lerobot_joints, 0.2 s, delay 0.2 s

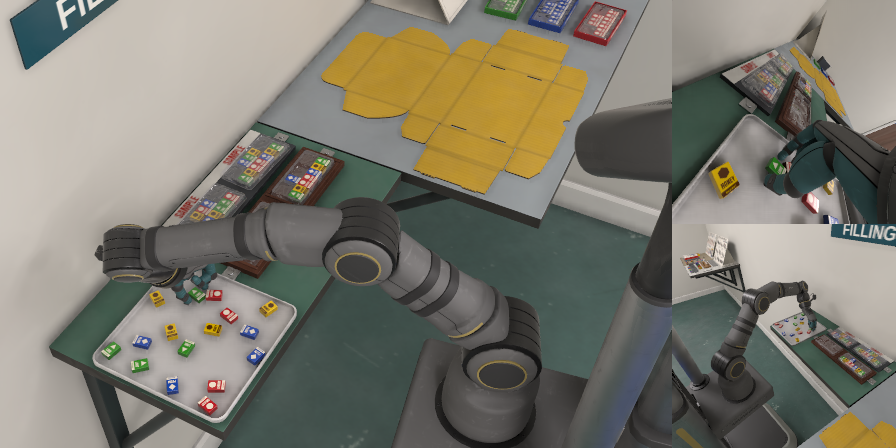R joints -11 41 -1 68 -30 93 127, 525 -9 817, 0 0 -100, -37 -93 0, 13, tips 13 21 105, 13 57 105, 5 36 62. Torso joints 374. Base. Camera 72 717 1829, 21 -66 -72, -95 -31 1
{"j1.pos": -11.3, "j2.pos": 40.5, "j3.pos": -0.8, "j4.pos": 68.2, "j5.pos": -30.4, "j6.pos": 92.7, "j7.pos": 126.7, "grip.pos": 16, "thumb_x.pos": 12.8, "thumb_y.pos": 21.1, "thumb_z.pos": 104.6, "index_x.pos": 13.0, "index_y.pos": 57.2, "index_z.pos": 105.3, "middle_x.pos": 5.3, "middle_y.pos": 36.3, "middle_z.pos": 62.3, "t1.pos": 373.6, "forward.pos": 0.0, "left.pos": 0.0, "turn_left.pos": 0.0}

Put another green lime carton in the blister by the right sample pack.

{"j1.pos": -11.4, "j2.pos": 40.6, "j3.pos": -0.8, "j4.pos": 68.2, "j5.pos": -30.3, "j6.pos": 92.7, "j7.pos": 126.7, "grip.pos": 4, "thumb_x.pos": 12.9, "thumb_y.pos": 28.3, "thumb_z.pos": 104.7, "index_x.pos": 13.0, "index_y.pos": 50.4, "index_z.pos": 105.4, "middle_x.pos": 5.2, "middle_y.pos": 36.6, "middle_z.pos": 62.0, "t1.pos": 373.6, "forward.pos": 0.0, "left.pos": -0.1, "turn_left.pos": 0.0}
